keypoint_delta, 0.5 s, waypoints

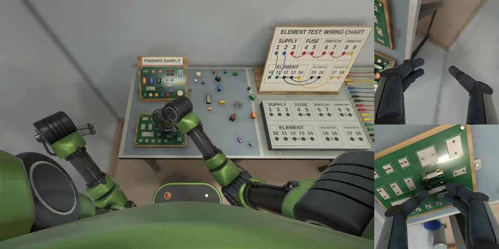R -91 733 312, 2 100 0, 97 -2 -24, 30, tips 0 -24 145, 12 26 147, -12 20 146. L -419 652 261, 3 91 42, -93 18 -33, 48, tips 0 33 145, 12 -32 147, -12 -32 147. Base. Head 0 65. Camera 741, 0 91 42, 100 0 0

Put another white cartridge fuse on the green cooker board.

R497504502520500497490500502t500504500i500491498m500499500 Lt500500500i500500500m500500500 B500500500
